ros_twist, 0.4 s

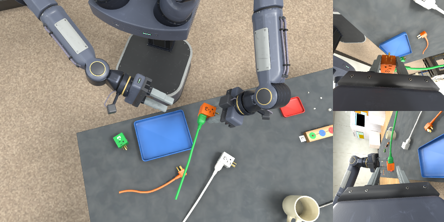R 528 268 228, 4 95 -31, 22 -31 -92, 46. L 492 415 165, 15 -53 -83, 99 1 16, 39. Camera 750 348 936, -27 -10 -96, -31 95 -1

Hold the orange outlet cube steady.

right_twist: {linear: {x: -0.013, y: 0.068, z: -0.018}, angular: {x: 0.00, y: 0.00, z: 0.00}}
right_gripper: {position: 0.046}
left_twist: {linear: {x: 0.004, y: -0.095, z: 0.054}, angular: {x: -0.12, y: -0.22, z: -0.39}}
left_gripper: {position: 0.030}
